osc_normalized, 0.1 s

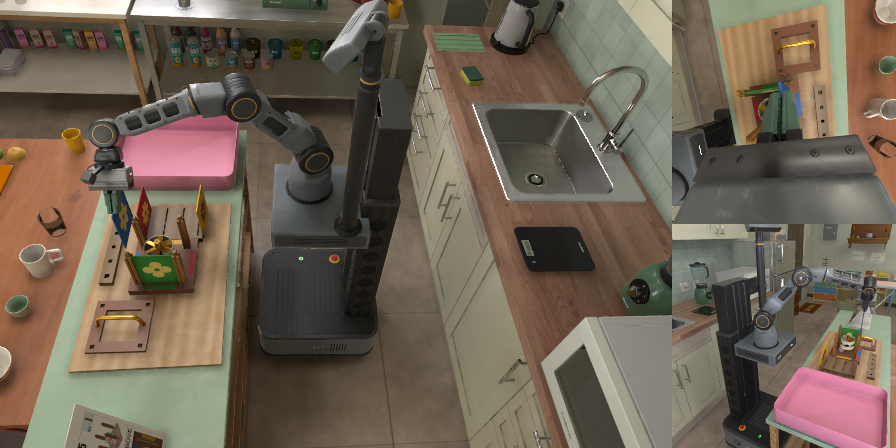R 566 289 332, -3 60 -80, 100 5 0, 3. Base. Camera 106 1133 1336, -8 -62 -78, -100 4 7

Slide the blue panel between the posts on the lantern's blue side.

[0.000, 0.000, -0.012, 0.000, 0.000, 0.000, 0.88, 0.000, 0.000, 0.000]
